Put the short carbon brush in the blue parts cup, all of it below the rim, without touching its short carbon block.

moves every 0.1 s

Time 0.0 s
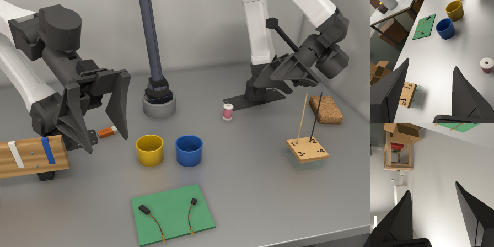C537 R470597351564545438561519577075 L551598416435542436471564571075

hold
R505501499501502500500
R513502497504505501500
R524501494506509501500
R534499491508512500500
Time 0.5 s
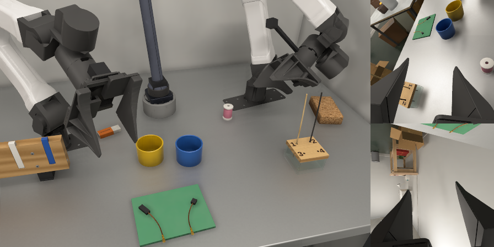C537 R476598350557551436567515572075 L551598416435542436471564571075

R540501489510514501500
R542503488511515501500
R541505489510515501500
R539509489511515502500
R536516489512515502500
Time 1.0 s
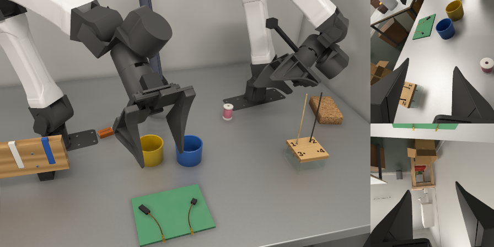C537 R495601344539564434583505555075 L551598416435542436471564571075

R532522490511515502500
R526529492511515503500
R521535492512515503500
R512537494511514503500
R506535496510512502500
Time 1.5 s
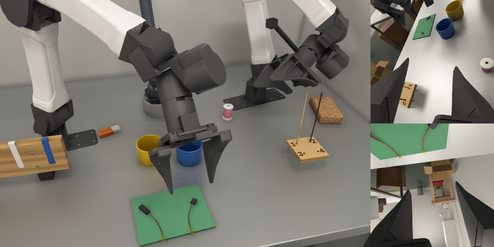C537 R505614341523576439593501536075 L551598416435542436471564571075

R502529496507509502500
R501521496
R501513498502502500500
R502507498
hold
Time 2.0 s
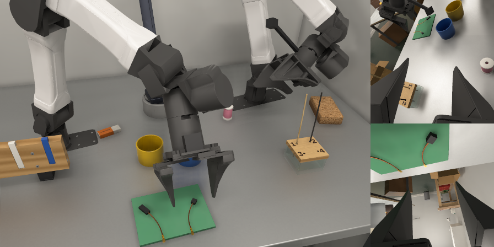C537 R506622340517579442596500528075 L551598416435542436471564571075

hold
R499507499501501501483
R498512495502501501500
R497517490503502501465
R497523484504502501500
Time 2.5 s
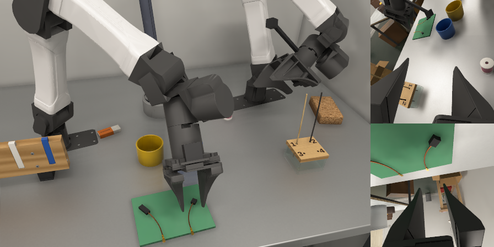C537 R505626337516581443596500526028 L551598416435542436471564571075

R498528482505502502489
R499528484504501502500
R501523488503501501500
R503516491
R504512494
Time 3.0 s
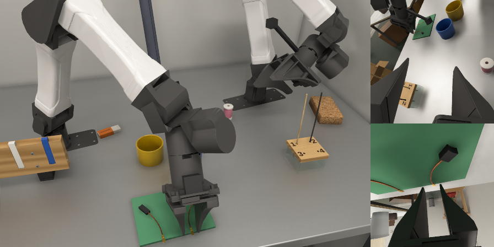C537 R505635332513584447597501525026 L551598416435542436471564571075

hold
R500508497
hold
hold
R500505500501500501474
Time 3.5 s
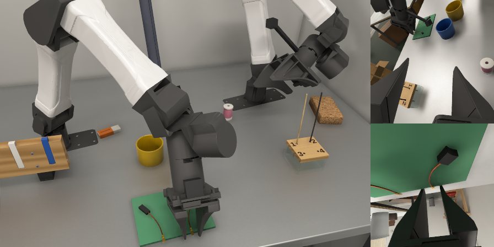C537 R505637331513584447597501524026 L551598416435542436471564571075

hold
hold
hold
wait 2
R499497501
R499488506
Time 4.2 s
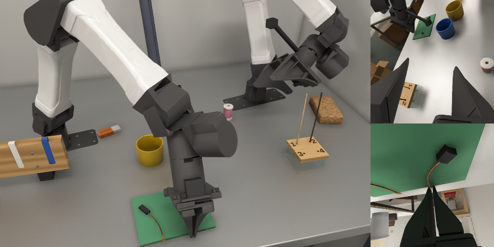C537 R505636332512584447597501524004 L551598416435542436471564571075

R502477520
R506466534
R510456535
R510453526
R506454516499498498500
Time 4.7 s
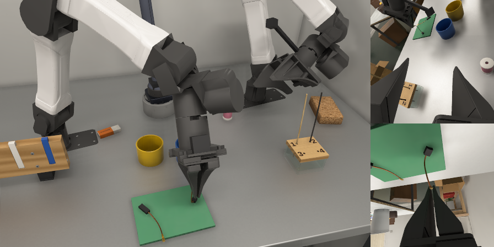C537 R507621345512585448597502525004 L551598416435542436471564571075

R502456513499496499500
R500458518500492499500
R501462525500488499500
R502474533501483499500
R503486538501481499500
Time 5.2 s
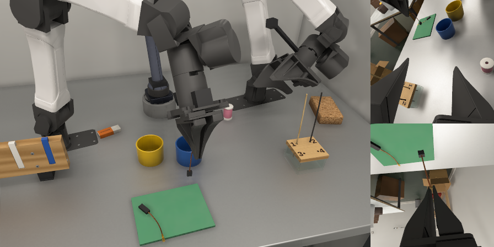C537 R508607356521585452590501543004 L551598416435542436471564571075

R501494540501480499500
R500497541501480500500
R499498541501480500500
R499499541502479500500
R498498539502481499500
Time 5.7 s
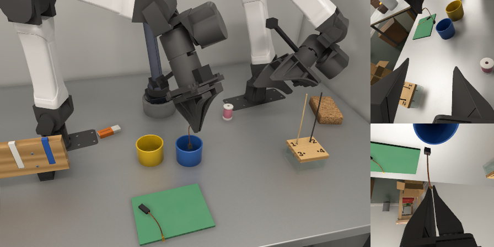C537 R508606376535587464571500570004 L551598416435542436471564571075

R498497534501484499500
R499497526500488499500
R500498517500492499500
R500499509500495499500
hold
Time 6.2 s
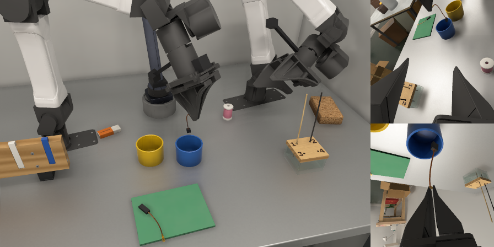C537 R507606385540587470560500580004 L551598416435542436471564571075

hold
hold
hold
hold
hold
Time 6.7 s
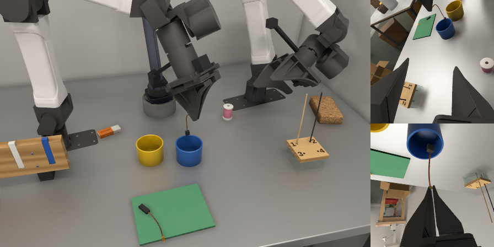C537 R507606385539587470560500580004 L551598416435542436471564571075

R500502502
R501508501
R501517499501499499500
R501524498
R499531499501499499500
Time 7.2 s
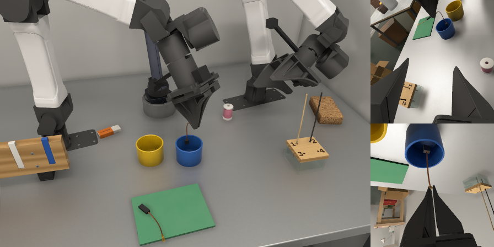C537 R508613384541587471560499580004 L551598416435542436471564571075

R498534500501499499500
R496534501501499499500
R495532502
R495528502501499500500
R496522502
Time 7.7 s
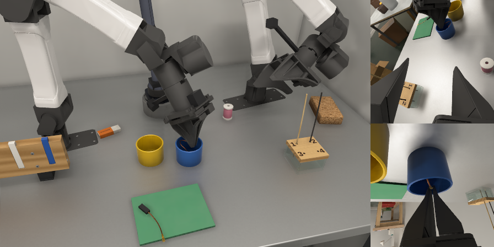C537 R506627385543586472559496581004 L551598416435542436471564571075

R498514501
hold
hold
hold
R498505500501500501511
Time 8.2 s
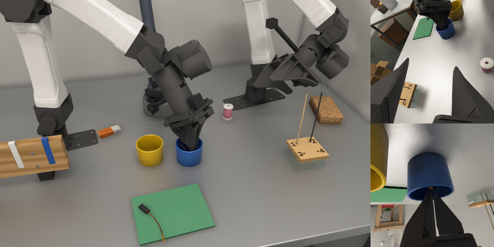C537 R506628385543586472559496581005 L551598416435542436471564571075

hold
R498504500
R498504500500499501500
R498501500
R499494500
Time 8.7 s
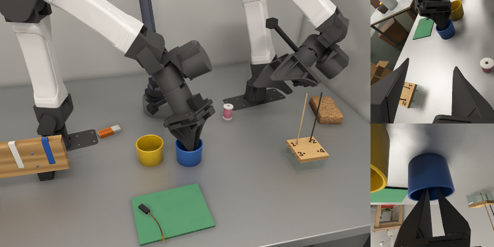C537 R506628385543586473559497581015 L551598416435542436471564571075

R499482501
R500465502
R499453504500500498530
R496450507
R493456508
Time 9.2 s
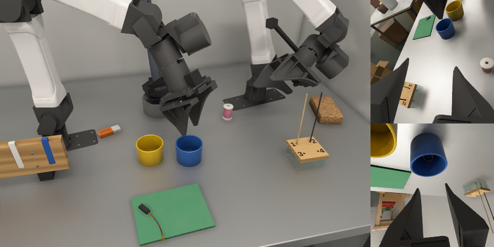C537 R504612387542587473558497581045 L551598416435542436471564571075

R493465507
R495477504
R497486502
hold
hold
